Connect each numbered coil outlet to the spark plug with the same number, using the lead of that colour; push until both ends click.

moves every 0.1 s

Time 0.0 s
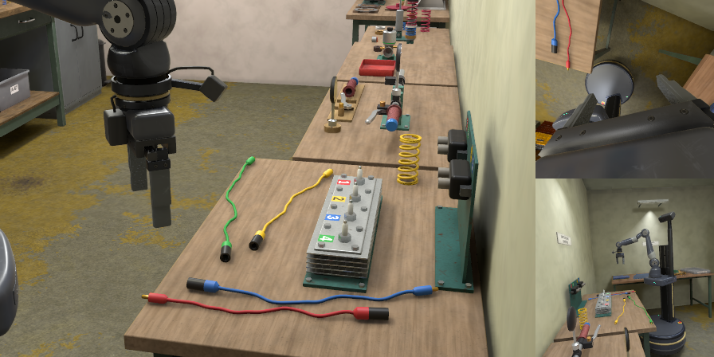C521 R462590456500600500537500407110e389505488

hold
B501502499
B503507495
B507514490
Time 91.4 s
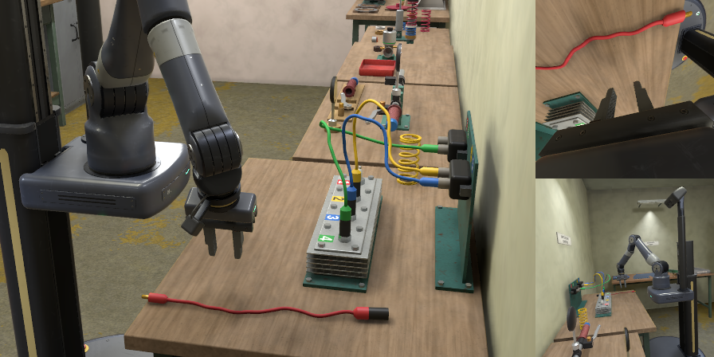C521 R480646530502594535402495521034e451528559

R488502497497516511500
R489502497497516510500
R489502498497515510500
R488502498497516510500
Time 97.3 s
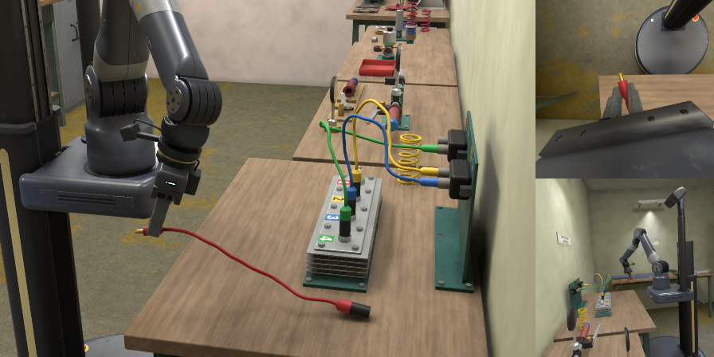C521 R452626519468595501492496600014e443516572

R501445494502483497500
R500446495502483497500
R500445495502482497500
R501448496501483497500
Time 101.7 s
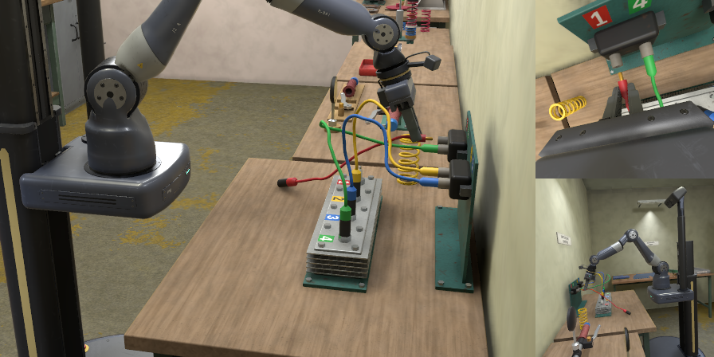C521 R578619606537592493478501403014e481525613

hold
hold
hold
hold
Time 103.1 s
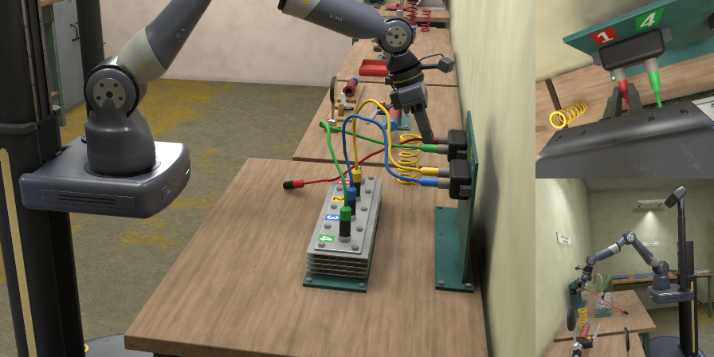C521 R584620605537593492478500402014e486529612

R513500496
R513500496
hold
hold
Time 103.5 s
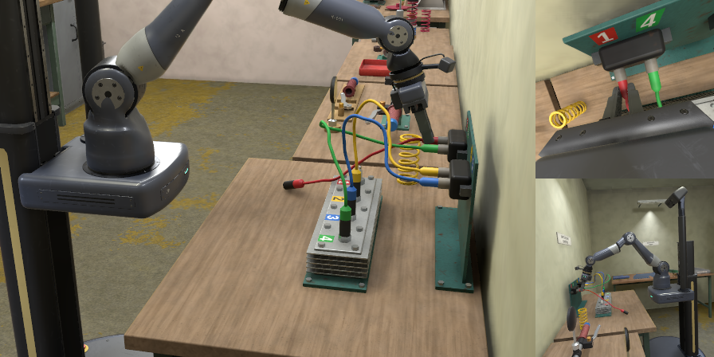C521 R584620605536593492478500402014e487530612

R507499497500500498500
R502499498500500500500
R499499499
R498499499
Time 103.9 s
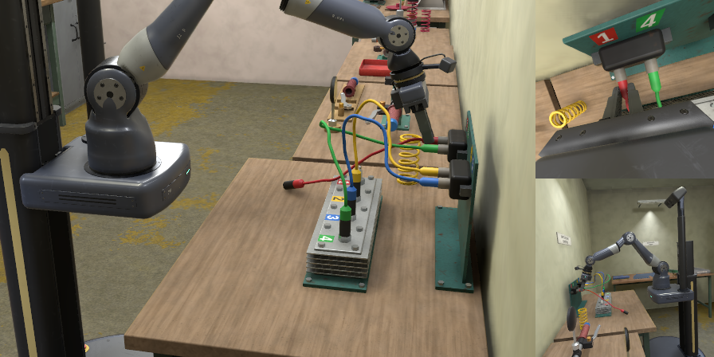C521 R584620605535593492478500402014e487529612

hold
hold
R499498499500500500513
hold
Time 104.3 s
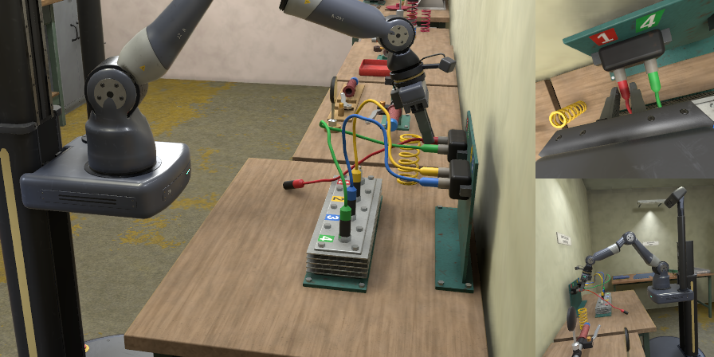C521 R584619605535593492478500402025e486529612

R499499499
hold
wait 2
R498496500
R497492500
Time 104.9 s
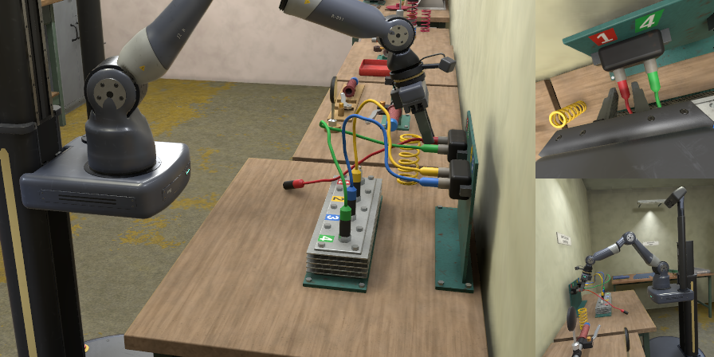C521 R584619605535593492478500402027e486529612

R493484501
R488478503500499501500
R482478508499497504500
R477484513498495507500
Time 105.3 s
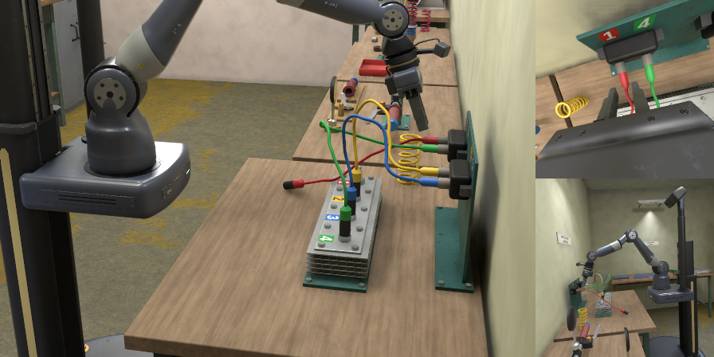C521 R579611607533594492480499402027e481525613

R471494518497493511500
R467502521496491514511
R465507523496490515500
R465508523496490515500
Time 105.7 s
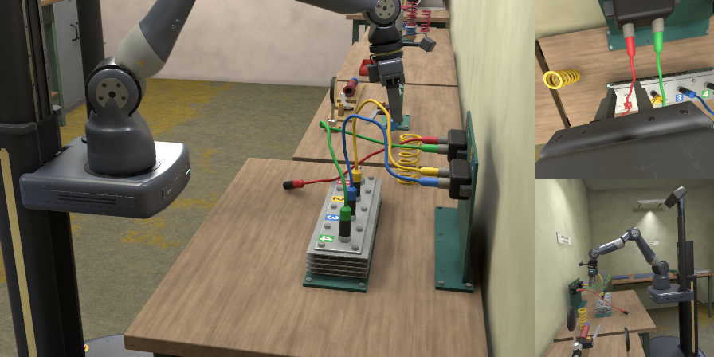C521 R566611616516598490494491401038e478522617

R464508523496490516500
R465508524497490516500
R465509523497490516500
R465509522496489516500
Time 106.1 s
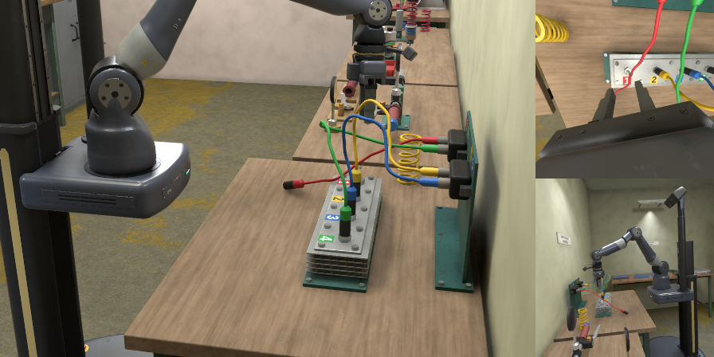C521 R551615626495599486512487402038e478522623

R467512522496489515500
R470516520496490515500
R473521519496490516500
R476525517496490516500
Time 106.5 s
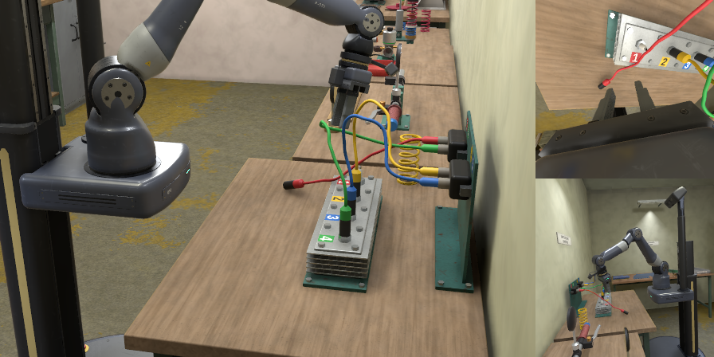C521 R538622636475594477531485406038e481526630

R478528516497489516500
R479529516497490515500
R479529516496490515500
R480529515496490515500
